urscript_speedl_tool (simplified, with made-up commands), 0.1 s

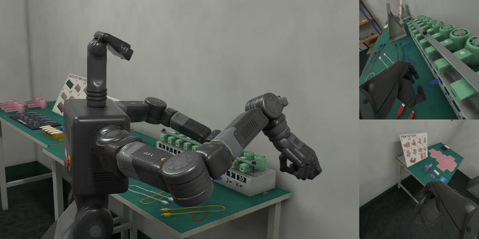R 325 452 1169, 5 96 29, 86 10 -50, 14, tips 17 27 106, 17 67 108, 6 44 75, -10 40 66, -22 39 60. L 146 703 1869, 26 94 21, 62 0 -79, 11, tips 17 -29 106, 18 -65 108, 7 -44 75, -10 -40 66, -21 -39 59. Base. Camera 776, 0 25 97, 100 -1 0

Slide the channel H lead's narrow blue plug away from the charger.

right: speedl(in_tool([-0.001, 0.005, 0.002, 0.00, 0.00, 0.00]), a=5)
right: rq_move(218)
right: set_thumb([0.000, 0.000, 0.000])
right: set_index([0.000, 0.000, 0.000])
right: set_middle([0.000, 0.000, 0.000])
right: set_ring([0.000, 0.000, 0.000])
right: set_little([0.000, 0.000, 0.000])
left: speedl(in_tool([0.002, 0.004, 0.002, 0.00, 0.00, 0.00]), a=5)
left: rq_move(226)
left: set_thumb([0.000, 0.000, 0.000])
left: set_index([0.000, 0.000, 0.000])
left: set_middle([0.000, 0.000, 0.000])
left: set_ring([0.000, 0.000, 0.000])
left: set_little([0.000, 0.000, 0.000])
set_base([-0.013, 0.009, 0.08])
